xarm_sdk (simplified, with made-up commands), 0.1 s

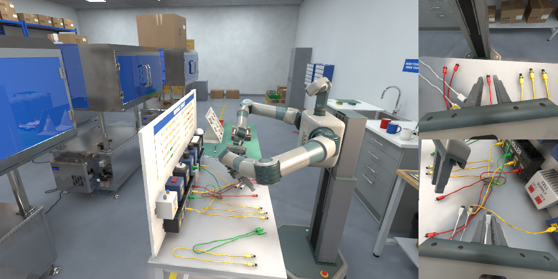R 565 30 906, 23 54 -81, 91 -41 -2, 15. L 433 204 889, -61 -14 -78, -23 97 0, 30. Base. Camera 543 1384 1623, 11 -93 -35, -99 -12 0
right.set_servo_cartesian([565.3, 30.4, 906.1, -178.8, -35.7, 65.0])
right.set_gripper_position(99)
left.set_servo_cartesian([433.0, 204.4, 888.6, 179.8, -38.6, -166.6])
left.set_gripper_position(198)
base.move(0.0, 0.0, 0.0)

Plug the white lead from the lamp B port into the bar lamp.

right.set_servo_cartesian([604.5, 6.2, 947.7, -179.1, -31.4, 45.2])
right.set_gripper_position(3)
left.set_servo_cartesian([433.3, 204.3, 888.6, 179.8, -38.6, -166.6])
base.move(-0.1, 0.0, 0.0)
